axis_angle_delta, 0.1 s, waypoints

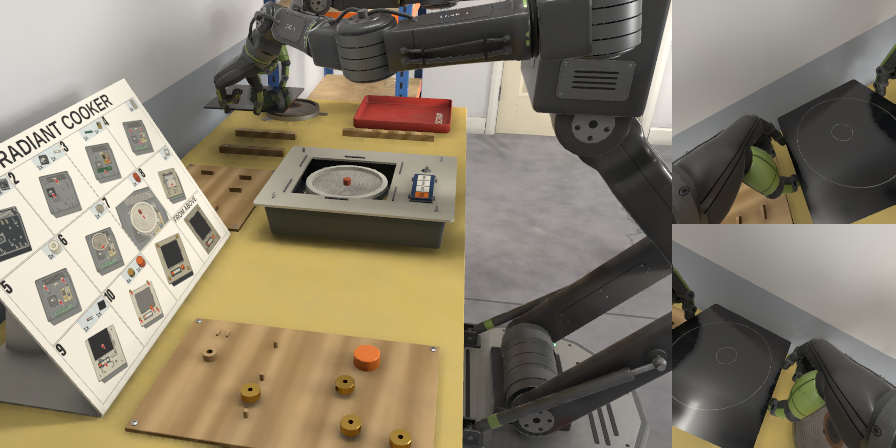R 659 -272 113, 0 24 -97, 100 -1 0, 32, tips 15 14 124, 15 79 126, 6 44 75, -10 40 67, -22 39 60. L 662 -78 113, 0 -23 -97, -100 0 0, 32, tips 14 -14 124, 15 -79 126, 6 -43 74, -10 -40 66, -22 -39 60. Base. Camera 231 1111 506, 17 -87 -47, -98 -19 0

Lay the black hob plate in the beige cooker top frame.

right position: 0.0 0.6 0.2; rotation: 0.64 -0.68 0.37 0.9; gripper: 3.2; thumb: 0.7 0.0 -0.1; index: 0.1 -0.1 0.0; middle: 0.0 0.0 -0.1; ring: 0.0 -0.1 0.0; little: 0.0 0.0 0.0
left position: -0.1 -0.5 0.2; rotation: -0.74 -0.13 -0.66 0.8; gripper: 3.1; thumb: 0.8 -0.1 0.0; index: 0.1 0.0 -0.1; middle: 0.0 0.0 0.0; ring: 0.0 0.0 0.0; little: 0.0 0.0 0.0
base: 0.0 0.0 0.0
